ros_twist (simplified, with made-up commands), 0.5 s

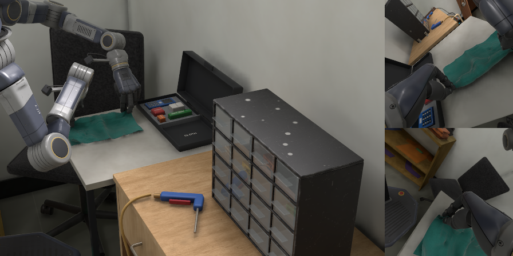R 266 59 19, 0 0 -100, -28 96 0, 0, tips 14 36 126, 23 47 125, 7 49 126, -10 43 56, -22 42 51. L 451 112 20, 0 0 -100, -28 96 0, 0, tips 12 -44 123, 23 -44 124, 6 -59 125, -10 -41 60, -22 -41 54. Base. Camera 314 -1838 996, 17 86 -48, 98 -19 0

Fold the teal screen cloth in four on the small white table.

right_twist: {linear: {x: -0.011, y: 0.043, z: -0.033}, angular: {x: 0.00, y: 0.00, z: 0.00}}
right_gripper: {position: 0.002}
right_thumb: {thumb_x: -0.002, thumb_y: -0.032, thumb_z: 0.005}
right_index: {index_x: 0.005, index_y: 0.028, index_z: 0.003}
right_middle: {middle_x: 0.001, middle_y: 0.031, middle_z: 0.004}
right_ring: {ring_x: 0.000, ring_y: -0.004, ring_z: 0.012}
right_little: {little_x: 0.001, little_y: -0.003, little_z: 0.010}
left_twist: {linear: {x: -0.012, y: 0.043, z: -0.033}, angular: {x: 0.00, y: 0.00, z: 0.00}}
left_gripper: {position: 0.007}
left_thumb: {thumb_x: -0.001, thumb_y: 0.027, thumb_z: 0.004}
left_index: {index_x: 0.004, index_y: -0.025, index_z: 0.004}
left_middle: {middle_x: 0.000, middle_y: -0.012, middle_z: 0.001}
left_ring: {ring_x: 0.000, ring_y: 0.000, ring_z: 0.006}
left_little: {little_x: 0.001, little_y: 0.004, little_z: 0.007}
cmd_vel: {linear: {x: 0.000, y: 0.000}, angular: {z: 0.000}}
